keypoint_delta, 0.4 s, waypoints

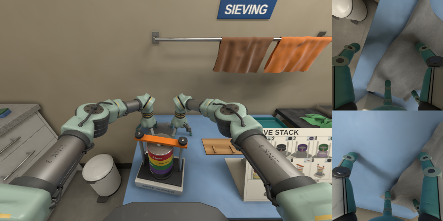R 76 571 528, -1 100 0, -100 -1 3, 142, tips 0 -80 147, 69 41 147, -69 40 147. L -108 569 528, -4 100 1, 52 1 85, 135, tips 0 75 147, 65 -37 147, -66 -37 146. Base. Head 0 36. Camera 1385, 0 59 81, 100 0 0

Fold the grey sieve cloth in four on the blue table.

R499505500497499498506502499t500499500i498498500m502498501 L488501499493500498507499501t500500500i500500500m503500501 B500500500 E500499
